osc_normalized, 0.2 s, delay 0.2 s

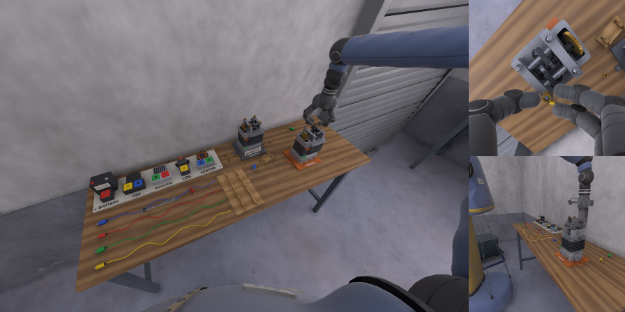R 865 -491 214, 0 0 -100, 42 91 0, 18, tips 0 -21 159, 15 19 160, -15 20 160. Base. Head -4 47. Camera 137 -13 795, 67 -4 -74, -6 -100 0

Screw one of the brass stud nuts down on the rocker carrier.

[0.002, 0.000, -0.005, -0.012, 0.002, 0.597, 0.77, 0.000, 0.000, 0.000, 0.000, 0.000, 0.000, 0.000, 0.000, 0.000, 0.000, 0.000, 0.000, 0.000, 0.000]
